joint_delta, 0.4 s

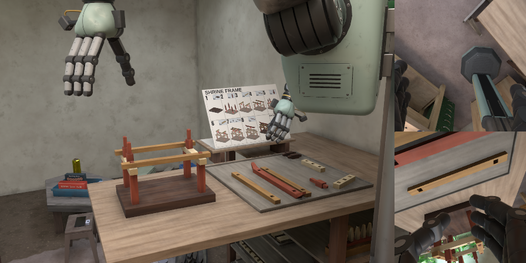R joints 42 110 -84 119 -25 20 -26, 317 -445 200, 29 45 -84, -63 76 19, 25, tips 0 -22 145, 23 21 147, 0 21 147, -23 21 147. L joints -15 138 28 121 -67 41 -121, 429 315 486, 0 0 -100, 0 -100 0, 126, tips 0 76 145, 23 -74 147, 0 -74 147, -23 -74 147. Torso joints 927. Base. Camera -62 863 559, 46 -86 -24, -89 -46 -3

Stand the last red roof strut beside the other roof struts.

R457517536522428450179499t500500499i500500500m500500500r500500500 L502501500498498503498500 T498 B500500500
